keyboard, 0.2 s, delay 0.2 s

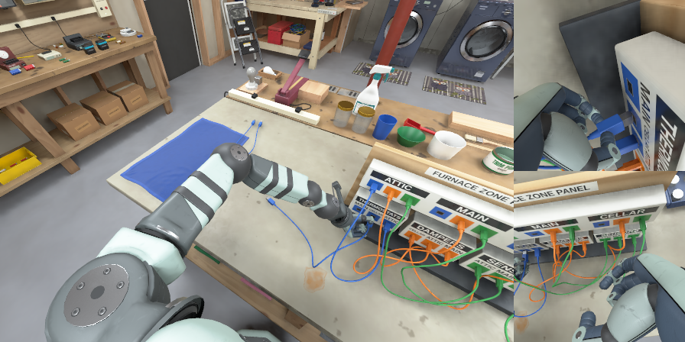R 502 332 84, -77 58 27, 64 72 28, 20, tips 14 17 90, 14 62 91, 5 37 63, -8 34 55. L 355 607 322, 100 7 -2, 7 -99 9, 3, tips 15 -27 91, 15 -48 92, 5 -38 52, -9 -36 47. Base. Head 33 48. Camera 679, 0 74 67, 100 0 0

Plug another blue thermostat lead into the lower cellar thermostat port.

L> d1 x3
